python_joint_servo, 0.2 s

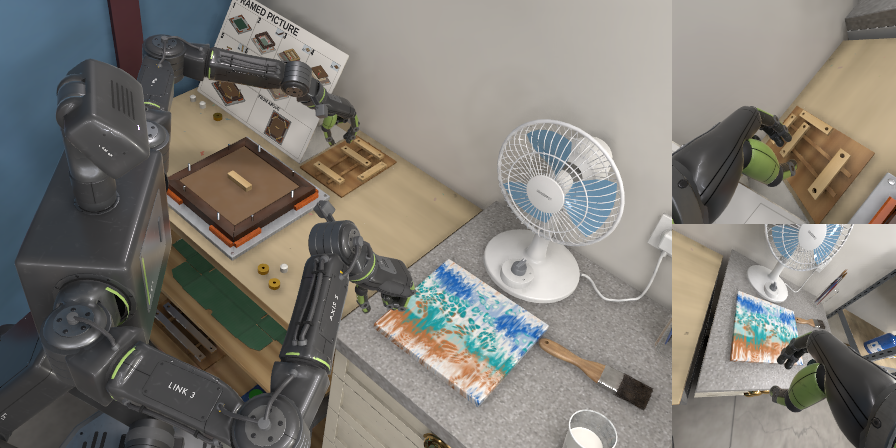R joints 93 30 -74 108 67 -85 56, 491 -38 227, 0 0 -100, 94 34 0, 33, tips 15 23 124, 23 71 125, 6 71 125, -10 40 66, -21 39 60. L joints 84 96 -90 98 67 -47 36, 431 587 97, 7 2 -100, -91 -42 -7, 27, tips 15 -26 124, 23 -68 125, 6 -68 125, -10 -41 66, -22 -39 60. Torso joints 380. Base. Camera 341 -831 1191, 5 71 -70, 100 1 8
right.servo_j([1.624, 0.525, -1.287, 1.877, 1.166, -1.491, 0.973])
right.gripper.move(0.033)
right.move_thumb(0.015, 0.023, 0.124)
right.move_index(0.023, 0.071, 0.125)
right.move_middle(0.006, 0.071, 0.125)
right.move_ring(-0.010, 0.040, 0.066)
right.move_little(-0.021, 0.039, 0.060)
left.servo_j([1.464, 1.684, -1.579, 1.704, 1.173, -0.826, 0.626])
left.gripper.move(0.027)
left.move_thumb(0.015, -0.026, 0.124)
left.move_index(0.023, -0.068, 0.125)
left.move_middle(0.006, -0.068, 0.125)
left.move_ring(-0.010, -0.041, 0.066)
left.move_little(-0.022, -0.039, 0.060)
torso.move(0.380)
base.move(0.000, 0.000, 0.000)

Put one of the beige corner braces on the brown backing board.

right.servo_j([1.624, 0.526, -1.286, 1.877, 1.167, -1.491, 0.973])
right.gripper.move(0.034)
right.move_thumb(0.015, 0.022, 0.124)
right.move_index(0.023, 0.072, 0.125)
right.move_middle(0.006, 0.072, 0.125)
right.move_ring(-0.010, 0.040, 0.065)
right.move_little(-0.022, 0.039, 0.060)
left.servo_j([1.429, 1.511, -1.591, 1.484, 1.030, -0.840, 0.863])
left.move_index(0.023, -0.067, 0.125)
left.move_middle(0.007, -0.069, 0.125)
left.move_little(-0.021, -0.039, 0.060)
